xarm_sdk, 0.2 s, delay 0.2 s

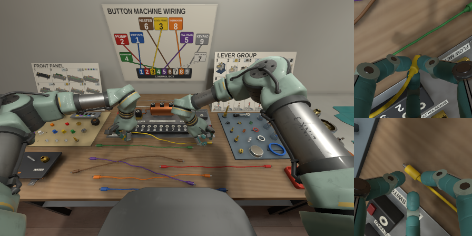R 503 -146 39, 1 -54 -84, -1 84 -54, 24, tips 0 -20 146, 17 10 147, -17 10 147. L 496 254 65, -1 29 -96, -4 96 29, 9, tips 0 15 145, 10 -5 145, -10 -5 145. Base. Head 0 42. Camera 110 2 547, 73 0 -68, 0 -100 0
right.set_servo_cartesian([503.5, -146.1, 38.8, -147.5, 0.0, -179.1])
right.set_gripper_position(142)
right.move_thumb(0.0, -19.8, 146.4)
right.move_index(17.2, 10.0, 146.6)
right.move_middle(-17.2, 10.0, 146.6)
left.set_servo_cartesian([496.2, 254.0, 64.8, 163.0, 0.0, -177.6])
left.set_gripper_position(51)
left.move_thumb(0.0, 14.5, 145.0)
left.move_index(9.6, -5.0, 145.0)
left.move_middle(-10.1, -5.3, 144.6)
base.move(0.0, 0.0, 0.0)
head.move(0.1, 42.5)

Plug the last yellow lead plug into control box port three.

right.set_servo_cartesian([503.2, -147.6, 13.8, -145.3, -0.1, -179.1])
right.set_gripper_position(140)
right.move_thumb(0.0, -19.9, 146.7)
right.move_index(17.0, 9.9, 147.1)
right.move_middle(-17.0, 9.8, 147.1)
left.set_servo_cartesian([496.2, 253.7, 65.0, 163.0, 0.1, -177.6])
left.set_gripper_position(0)
left.move_thumb(0.0, 5.8, 140.9)
left.move_index(-3.4, 1.7, 137.2)
left.move_middle(2.3, 1.1, 137.5)
